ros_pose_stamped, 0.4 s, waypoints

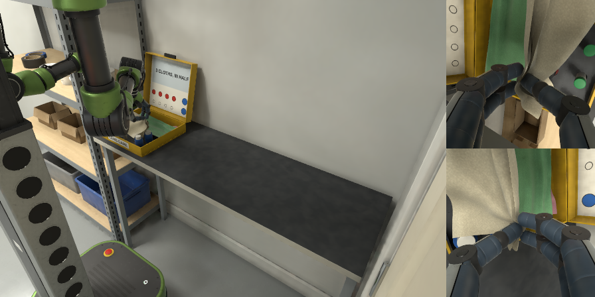R 405 43 139, 51 16 -84, 86 -5 51, 0, tips 0 -7 143, 12 6 145, -12 6 145. L 405 198 142, 51 -17 -84, -86 -4 -51, 0, tips 0 8 146, 12 -5 148, -12 -7 147. Base. Camera -318 -882 718, 68 49 -54, 59 -81 2
right_pose: {position: {x: 0.4053, y: 0.0426, z: 0.1393}, orientation: {x: 0.680, y: 0.677, z: 0.249, w: 0.127}}
right_gripper: {position: 0.0000}
right_thumb: {thumb_x: 0.0000, thumb_y: -0.0066, thumb_z: 0.1429}
right_index: {index_x: 0.0115, index_y: 0.0055, index_z: 0.1448}
right_middle: {middle_x: -0.0115, middle_y: 0.0060, middle_z: 0.1454}
left_pose: {position: {x: 0.4045, y: 0.1977, z: 0.1420}, orientation: {x: -0.678, y: 0.680, z: -0.250, w: 0.127}}
left_gripper: {position: 0.0000}
left_thumb: {thumb_x: 0.0000, thumb_y: 0.0082, thumb_z: 0.1462}
left_index: {index_x: 0.0115, index_y: -0.0052, index_z: 0.1478}
left_middle: {middle_x: -0.0115, middle_y: -0.0066, middle_z: 0.1471}
base: {forward: 0.0000, left: 0.0000, turn_left: 0.000}

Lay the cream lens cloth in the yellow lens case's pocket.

right_pose: {position: {x: 0.5066, y: 0.0422, z: 0.0786}, orientation: {x: 0.692, y: 0.691, z: 0.195, w: 0.075}}
right_thumb: {thumb_x: 0.0000, thumb_y: 0.0031, thumb_z: 0.1387}
right_index: {index_x: 0.0115, index_y: -0.0021, index_z: 0.1415}
right_middle: {middle_x: -0.0115, middle_y: -0.0040, middle_z: 0.1410}
left_pose: {position: {x: 0.5060, y: 0.1976, z: 0.0821}, orientation: {x: -0.692, y: 0.691, z: -0.198, w: 0.076}}
left_gripper: {position: 0.0004}
left_thumb: {thumb_x: 0.0000, thumb_y: -0.0012, thumb_z: 0.1421}
left_index: {index_x: 0.0115, index_y: 0.0038, index_z: 0.1437}
left_middle: {middle_x: -0.0115, middle_y: 0.0011, middle_z: 0.1439}
base: {forward: 0.0000, left: -0.0002, turn_left: 0.000}
